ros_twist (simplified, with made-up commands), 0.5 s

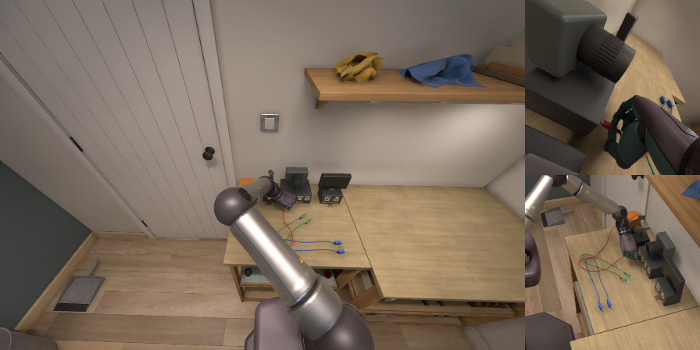R 611 45 29, 14 -1 -99, -3 -100 1, 0, tips 18 37 105, 19 56 107, 7 45 63, -10 42 56, -22 42 51. Base. Camera 26 158 801, 73 2 -69, 3 -100 0

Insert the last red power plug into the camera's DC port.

twist: {linear: {x: 0.013, y: 0.001, z: 0.001}, angular: {x: 0.00, y: 0.00, z: -0.02}}
gripper: {position: 0.000}
thumb: {thumb_x: -0.001, thumb_y: -0.001, thumb_z: 0.003}
index: {index_x: 0.000, index_y: -0.002, index_z: -0.003}
middle: {middle_x: 0.000, middle_y: 0.000, middle_z: 0.000}
ring: {ring_x: 0.000, ring_y: 0.000, ring_z: 0.000}
little: {little_x: 0.000, little_y: 0.000, little_z: 0.000}
cmd_vel: {linear: {x: 0.000, y: 0.000}, angular: {z: 0.000}}
